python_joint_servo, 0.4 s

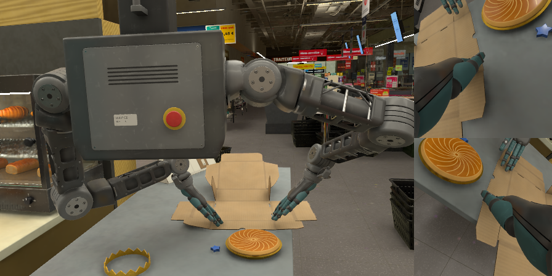R joints -11 74 -19 105 90 -57 -73, 348 -412 859, -3 -23 -97, 13 96 -23, 27, tips 56 104 74, 26 141 100, 5 151 106, -17 144 98. L joints 12 12 -50 104 24 -84 -23, 343 -19 841, -7 30 -95, -24 92 31, 30, tips 56 -104 74, 26 -141 101, 5 -157 98, -17 -143 100. Torso joints 454. Base. Camera -793 -195 1344, 98 9 -17, 9 -100 -4
right.servo_j([-0.195, 1.292, -0.324, 1.826, 1.573, -1.003, -1.280])
right.gripper.move(0.027)
right.move_thumb(0.056, 0.104, 0.074)
right.move_index(0.026, 0.141, 0.100)
right.move_middle(0.005, 0.151, 0.106)
right.move_ring(-0.017, 0.144, 0.098)
left.servo_j([0.203, 0.214, -0.869, 1.815, 0.423, -1.464, -0.404])
left.gripper.move(0.030)
left.move_thumb(0.056, -0.104, 0.074)
left.move_index(0.026, -0.141, 0.101)
left.move_middle(0.005, -0.157, 0.098)
left.move_ring(-0.017, -0.143, 0.100)
torso.move(0.454)
base.move(0.000, 0.000, 0.000)

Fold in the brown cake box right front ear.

right.servo_j([-0.219, 1.194, -0.212, 1.367, 1.985, -1.182, -1.862])
right.gripper.move(0.026)
right.move_index(0.027, 0.144, 0.097)
right.move_middle(0.005, 0.150, 0.105)
left.servo_j([0.211, 0.208, -0.876, 1.801, 0.418, -1.486, -0.400])
left.gripper.move(0.028)
left.move_thumb(0.056, -0.103, 0.074)
left.move_index(0.027, -0.143, 0.097)
left.move_middle(0.005, -0.151, 0.105)
left.move_ring(-0.017, -0.145, 0.096)
